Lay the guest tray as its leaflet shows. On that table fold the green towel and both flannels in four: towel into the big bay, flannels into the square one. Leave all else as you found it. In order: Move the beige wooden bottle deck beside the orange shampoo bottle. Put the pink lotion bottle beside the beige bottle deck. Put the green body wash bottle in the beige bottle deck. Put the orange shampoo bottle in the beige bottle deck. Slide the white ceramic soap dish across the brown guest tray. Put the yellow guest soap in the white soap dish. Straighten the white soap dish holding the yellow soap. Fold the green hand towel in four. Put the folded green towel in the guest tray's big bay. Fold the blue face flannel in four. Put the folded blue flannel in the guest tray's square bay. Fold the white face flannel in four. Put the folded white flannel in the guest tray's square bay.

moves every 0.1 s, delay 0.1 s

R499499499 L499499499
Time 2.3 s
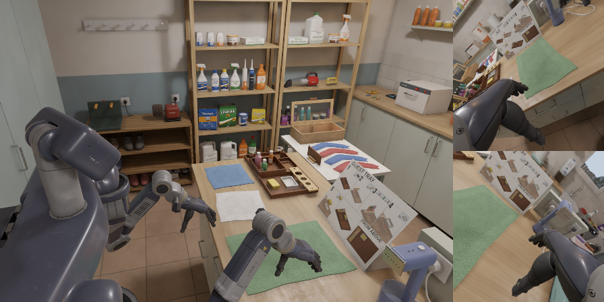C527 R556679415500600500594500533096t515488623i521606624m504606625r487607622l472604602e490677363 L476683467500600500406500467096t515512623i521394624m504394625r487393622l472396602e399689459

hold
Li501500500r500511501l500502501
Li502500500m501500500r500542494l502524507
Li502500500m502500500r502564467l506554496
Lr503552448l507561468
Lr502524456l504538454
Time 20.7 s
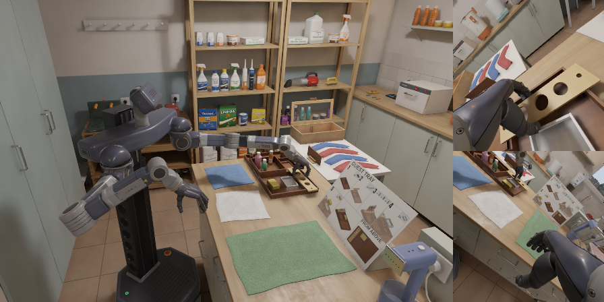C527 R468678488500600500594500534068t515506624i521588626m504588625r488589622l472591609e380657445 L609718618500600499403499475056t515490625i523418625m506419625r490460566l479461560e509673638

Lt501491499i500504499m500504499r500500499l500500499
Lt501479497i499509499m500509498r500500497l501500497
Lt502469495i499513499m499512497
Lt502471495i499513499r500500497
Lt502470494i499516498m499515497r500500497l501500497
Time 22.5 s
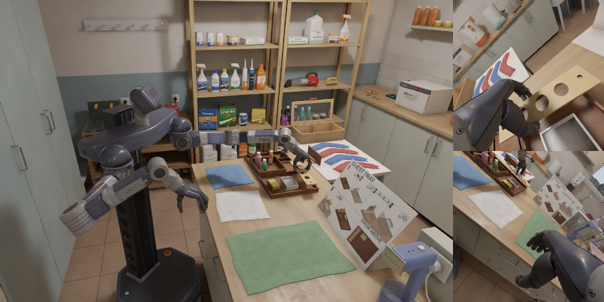C527 R468678488500600500594500534068t515506624i521588626m504588625r488589622l472591609e380657445 L609705618500600500401500485053t515488624i524420626m507421625r490458556l478459551e509668639

L491477502500517499500m499512497e496492511
L490484504499517499500e496496511
L492490504499518500500e497499505
L492495503500518500500
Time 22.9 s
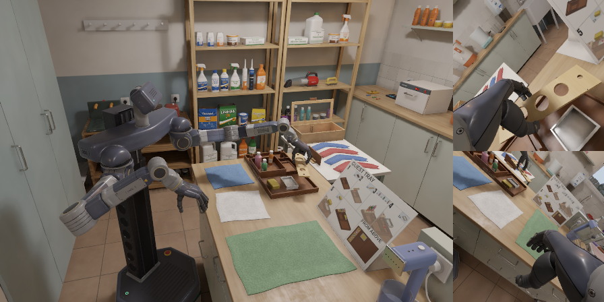C527 R468678488500600500594500534068t515506624i521588626m504588625r488589622l472591609e380657445 L606695619500600500401500512052t515488624i524421625m506421625r490457556l478458551e508664644

L492496502500517500500
L492497503500517500500
L491497503500518500500
L490498504500517500500
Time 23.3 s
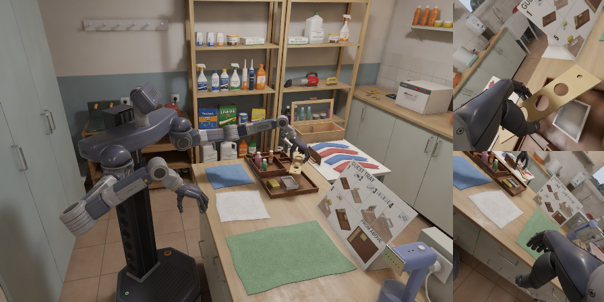C527 R468678488500600500594500534068t515506624i521588626m504588625r488589622l472591609e380657445 L603693620500600500407500538052t515488624i524421625m506421625r490457556l478458551e507664645

L489498504500517500500
L489498504500518500500
L489499503500518500500
L489499503500517500500
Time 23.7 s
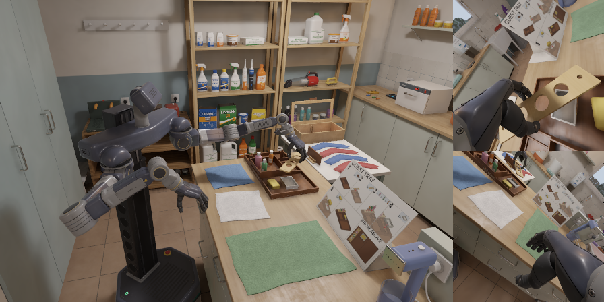C527 R468678488500600500594500534068t515506624i521588626m504588625r488589622l472591609e380657445 L599693622500600500421500561052t515488624i524421625m506421625r490457556l478458551e507664645

L488498504500517500500
L488498504500517500500
L489499504500517500500
L489500504500518500500
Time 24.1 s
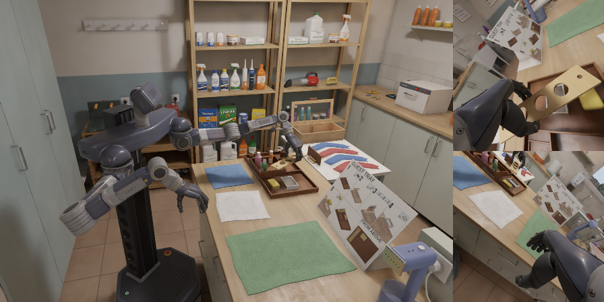C527 R468678488500600500594500534068t515506624i521588626m504588625r488589622l472591609e380657445 L595693624500600500440500580052t515488624i524421625m506421625r490457556l478458551e508661643

L487499503500518500500
L489499502501513500500
L493499501501506500500
hold
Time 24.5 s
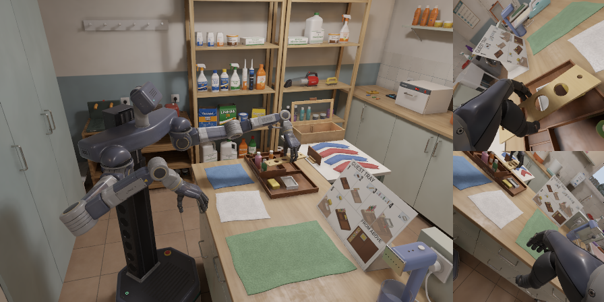C527 R468678488500600500594500534068t515506624i521588626m504588625r488589622l472591609e380657445 L591693625500600500461500592052t515488624i524421625m506421625r490457556l478458551e511655637

hold
hold
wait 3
L497499499
hold
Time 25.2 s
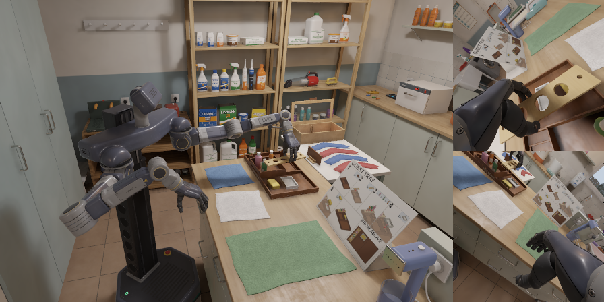C527 R468678488500600500594500534068t515506624i521588626m504588625r488589622l472591609e380657445 L591693625500600500462500593052t515488624i524421625m506421625r490457556l478458551e511654637

hold
hold
B498502499
B492508496
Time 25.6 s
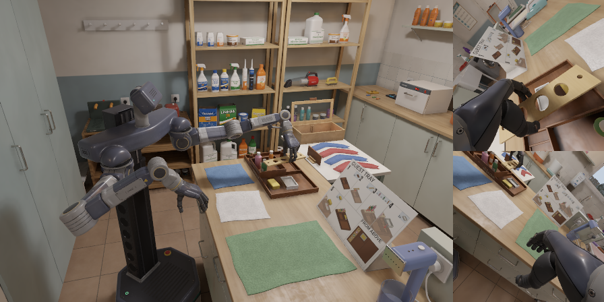C527 R468678488500600500594500534068t515506624i521588626m504588625r488589622l472591609e380657445 L590693625500600500462500593052t515488624i524421625m506421625r490457556l478458551e510655638

B483516491
B474524487
B466532484
B460537481
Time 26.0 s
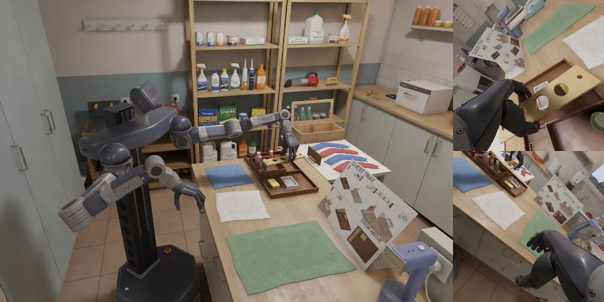C527 R463679495500600500595500532068t515506624i521588626m504588625r488589622l472591609e374657455 L589693628500600501465499594052t515488624i524421625m506421625r490457556l478458551e509655644

B457541478
B456543477
B456543477
B457541478
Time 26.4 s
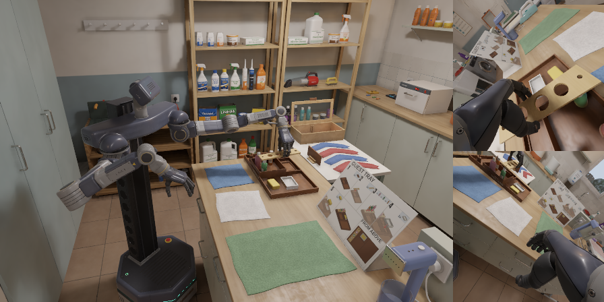C527 R451678516500600500597500526068t515506624i521588626m504588625r488589622l472591609e359657481 L585693642500600500471500596052t515488624i524421625m506421625r490457556l478458551e506655661

B460538480
B464533483
B471527486
B479520489
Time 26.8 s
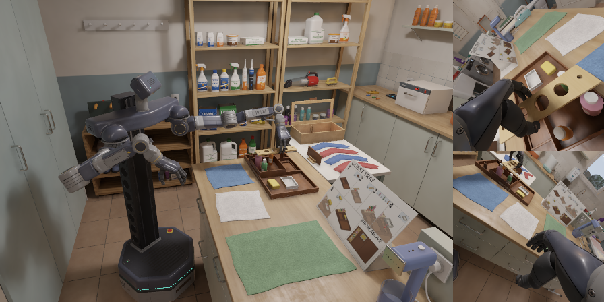C527 R440678538500600500598500520068t515506624i521588626m504588625r488589622l472591609e347657508 L582693654500600500477500597052t515488624i524421625m506421625r490457556l478458551e505655678

B488512493
hold
Lt503476496i498512498m500511497
hold
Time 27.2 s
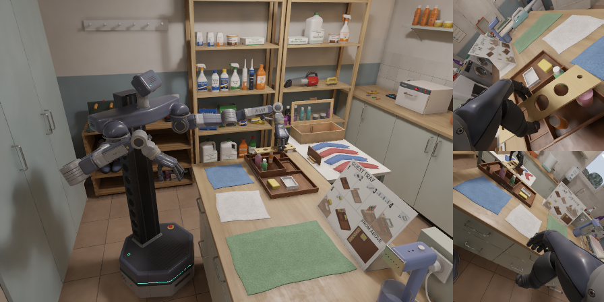C527 R437678545500600500598500517068t515506624i521588626m504588625r488589622l472591609e343657517 L581693658500600500479500598052t515488624i524421625m506421625r490457556l478458551e505655684

L497498501
Lt502474496m500511498
Li499513498
hold
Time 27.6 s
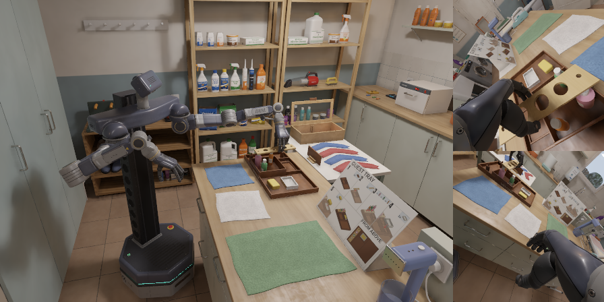C527 R437678544500600500598500517068t515506624i521588626m504588625r488589622l472591609e343657517 L581693657500600500479500598052t516488624i523421625m506421625r490457556l478458551e505656684

Lt501474496m500512497
Lt501475496
hold
L496499506
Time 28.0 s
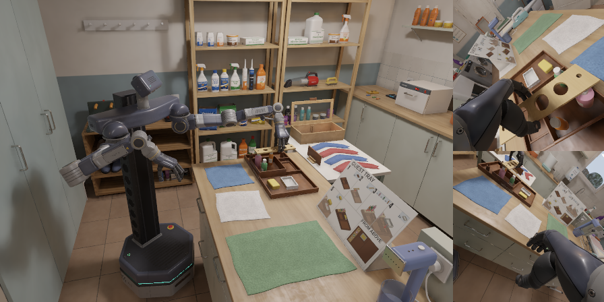C527 R437678544500600500598500517068t515506624i521588626m504588625r488589622l472591609e343657517 L581693657500600500479500598052t516488624i523421625m507421625r490457556l478458551e505656684

L492500523
L489501538500500501500t500476496i499512498m500511497
L487501543
L487502542
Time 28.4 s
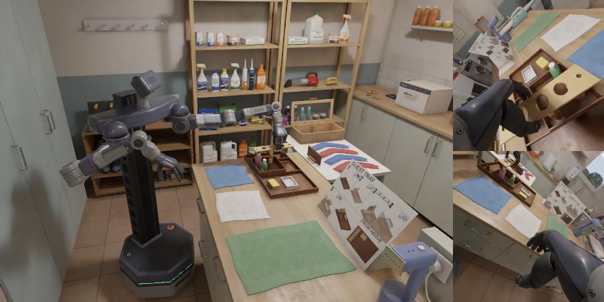C527 R437678544500600500598500517068t515506624i521588626m504588625r488589622l472591609e343657517 L579693667499600501479499598052t516488624i523421625m507421625r490457556l478458551e503658690

L488507540
L490512533500500501500
L493521518
L496527506
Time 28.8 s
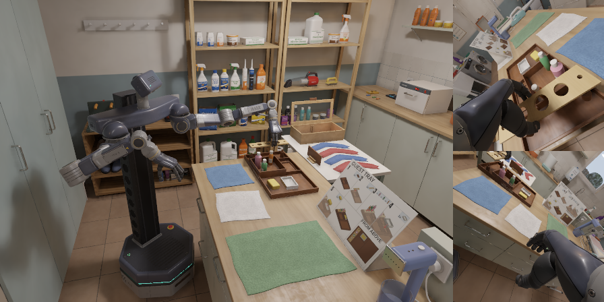C527 R437678544500600500598500517068t515506624i521588626m504588625r488589622l472591609e343657517 L574697684499600500479500598052t515488624i523421625m507421625r490457556l478458551e500660699

L498524501
L499516499
L498507499
hold
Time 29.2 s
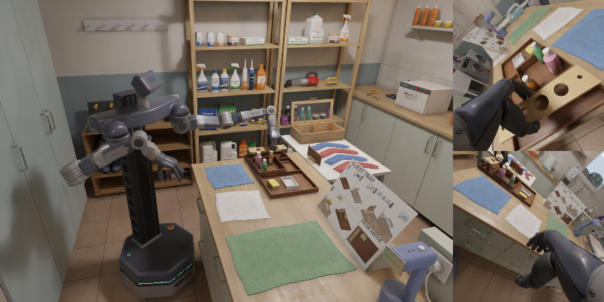C527 R437678544500600500598500517068t515506624i521588626m504588625r488589622l472591609e343657517 L574707685498600500479499598052t515488624i523421625m507421625r490457556l478458551e499667701

hold
hold
L499499500500499500500
L499500500500498501500
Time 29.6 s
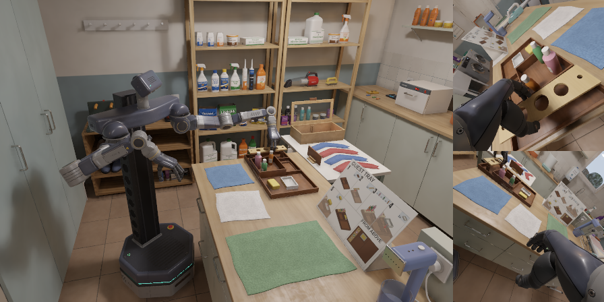C527 R437678544500600500598500517068t515506624i521588626m504588625r488589622l472591609e343657517 L574708685498600500479499598052t515488624i523421625m507421625r490457556l478458551e499667701

L499501500
L498503499
L498504499
L498504500
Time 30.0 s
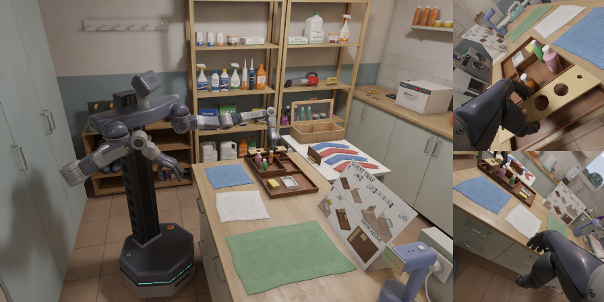C527 R437678544500600500598500517068t515506624i521588626m504588625r488589622l472591609e343657517 L574709685497600500477499597052t515488624i523421625m507421625r490457556l478458551e499668701

L499502500
hold
hold
L498498500
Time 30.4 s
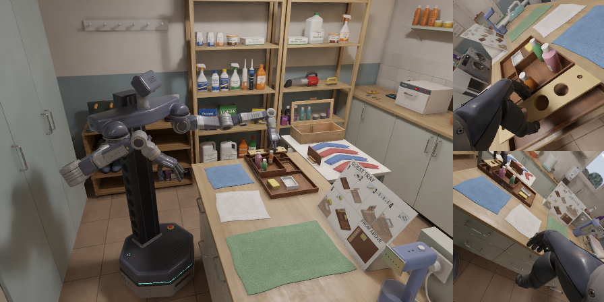C527 R437678544500600500598500517068t515506624i521588626m504588625r488589622l472591609e343657517 L574710685497600500477499597052t515488624i523421625m507421625r490457556l478458551e499668700

hold
hold
L498502500
L498504500
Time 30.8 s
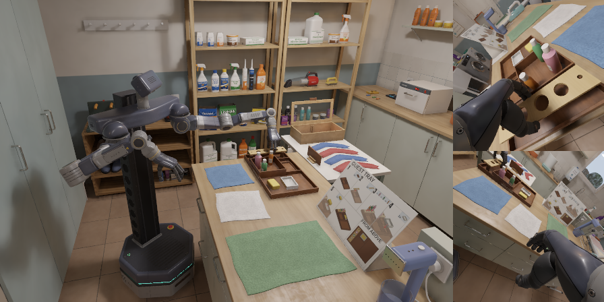C527 R437678544500600500598500517068t515506624i521588626m504588625r488589622l472591609e343657517 L574710685497600500477499597052t515488624i523421625m507421625r490457556l478458551e499668701

L499505500
L499505500t501481498i500509499m499509498
L498504499t500494500i500503500m500503500
Lt500501500i500499500m500499500
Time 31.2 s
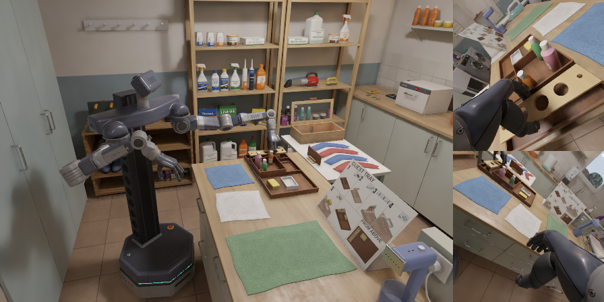C527 R437678544500600500598500517068t515506624i521588626m504588625r488589622l472591609e343657517 L574713685497600500477499597053t515489624i523421625m507421625r490457556l478458551e499669700

Lt500502500i499498500m500498500
Lt500503500i499496500m500497500
Lt500503500i500496500m500496500
Lt500504500i501495500m500494500r500500503l500501504
Lt500502500r500501504l500501503
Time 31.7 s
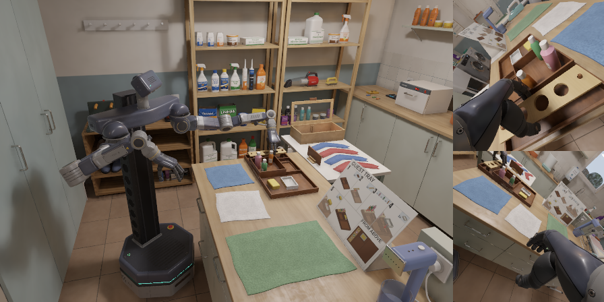C527 R437678544500600500598500517068t515506624i521588626m504588625r488589622l472591609e343657517 L574713685497600500477499597060t515492625i523417625m507418625r490457556l478458551e498670701

Lr500502507l501502506
L499497500t500499500i500501500m499500500r500502508l501502506
L499487500500498500500t501494500i500503500m499503500r500501505
L498476500500495500500t501488500i500506500m499507500r501500500l501500500
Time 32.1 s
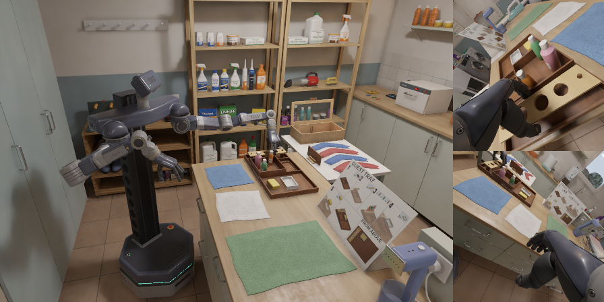C527 R437678544500600500598500517068t515506624i521588626m504588625r488589622l472591609e343657517 L574713685497600500477499597065t515494624i524414625m507414625r490460563l479461557e499670700

L498470500500490499500t501479498i499510499m500510498r500500497l501500497e491500517
L498468500500485499500t500496500i500505500m500505500r500500501l500500501
L497469499500483499500t500498500i500505500m500504500l500500502
L496472496500484499500t499501501i501504501m500503502
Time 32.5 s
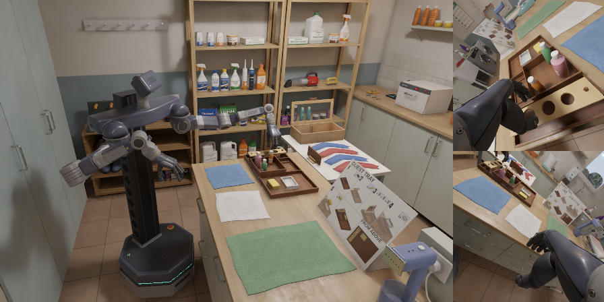C527 R437678544500600500598500517068t515506624i521588626m504588625r488589622l472591609e343657517 L574701685498600500463499593040t516478624i523423625m506423624r490460563l479461557e495670707

L489482486500486500500
L481491474500487500500t500494499i500502500m500503500
L475497467500488499500t501485497i499507499m500508498r500500497l500500498e485523512
L472500465500489499500t500501500i500501500m500501500r500500501l501500500
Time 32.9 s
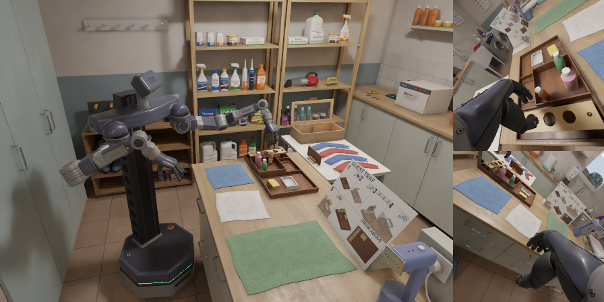C527 R437678544500600500598500517068t515506624i521588626m504588625r488589622l472591609e343657517 L570693679499600500443499582037t515479624i524426626m506426626r490460566l479461559e490675713

L472501464500490500500r500500501l500500501
L473501463499490500500l500500501
L473501464499489500500e495512499
L475501467500490500500e497508499
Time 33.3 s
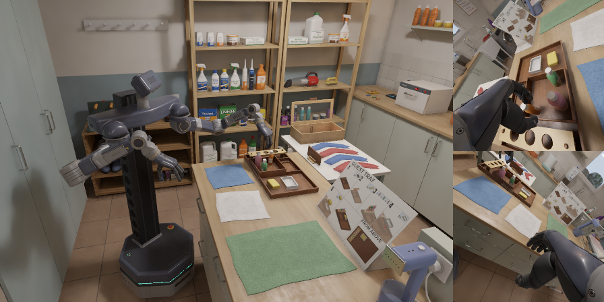C527 R437678544500600500598500517068t515506624i521588626m504588625r488589622l472591609e343657517 L558694663500600500431500572036t515479624i524428626m506428626r490460566l479461560e485684715

L484500480500494500500
hold
L499500500
hold
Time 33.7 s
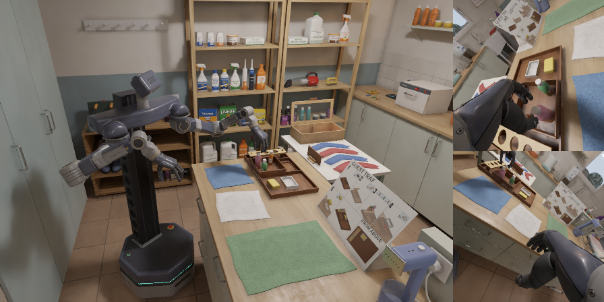C527 R437678544500600500598500517068t515506624i521588626m504588625r488589622l472591609e343657517 L551694654500600500424500565037t515480624i524427626m506427626r490460566l478461560e484686715

hold
hold
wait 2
L500499501
hold
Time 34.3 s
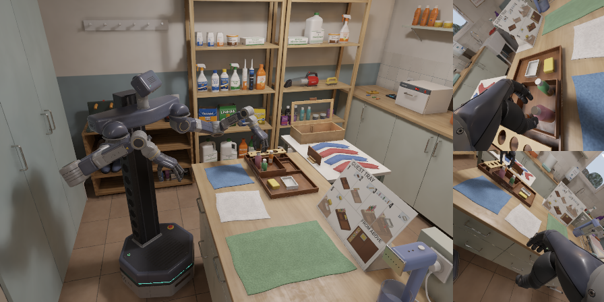C527 R437678544500600500598500517068t515506624i521588626m504588625r488589622l472591609e343657517 L551695654500600500424500565037t515480624i524427626m506427626r490460566l478461560e484686715

hold
hold
L499506501
L499513501t500495500i500505500m500505500
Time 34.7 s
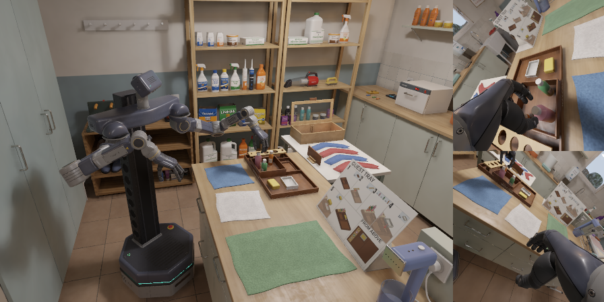C527 R437678544500600500598500517068t515506624i521588626m504588625r488589622l472591609e343657517 L552695654500600500424500565037t515480624i524427626m506427626r490460566l478461560e484686715

L499513501t500494500i500506500m500506500
L499509500t500494500i500506500m500506500
L498505500t500495500i500506500m500506500
Lt500496500i500506500m500506500
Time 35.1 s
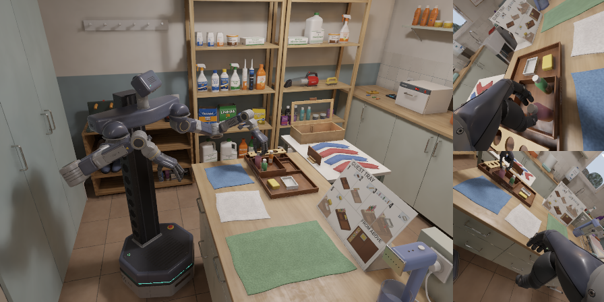C527 R437678544500600500598500517068t515506624i521588626m504588625r488589622l472591609e343657517 L552700654500600500424500565025t515474624i524434626m506433626r490460566l478461560e483690714

Lt500495500i500506500m500506500
Lt500495500i500506500m500506500
Lt500500499i500506500m500506500
Lt500501499i500501499m500506499
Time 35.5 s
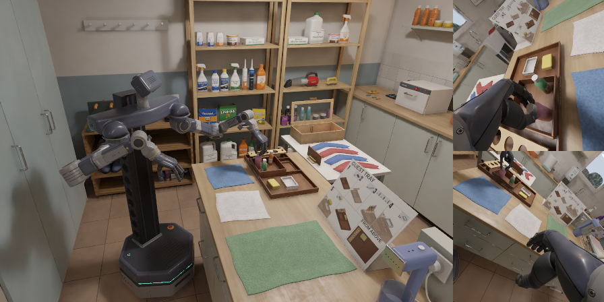C527 R437678544500600500598500517068t515506624i521588626m504588625r488589622l472591609e343657517 L551700654500600500424500565015t515470625i524439626m506441626r490460566l478461560e482690714

Lt501494499i499503499m500502499
Lt501486497i499504498m500502498r500500498l501499498
Lr500500497
Li499506498m500503498l501500497
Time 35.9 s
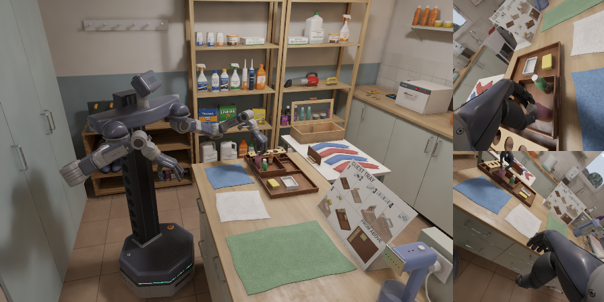C527 R437678544500600500598500517068t515506624i521588626m504588625r488589622l472591609e343657517 L552700654500600500424500565013t515470624i524440626m506442626r490460565l479461558e482690714

L499496500m500504498r500500497l501500497
L499483500t502490498r500500497
L500467502r500500497l500500498
L503459509r500500497l500500498e511472503
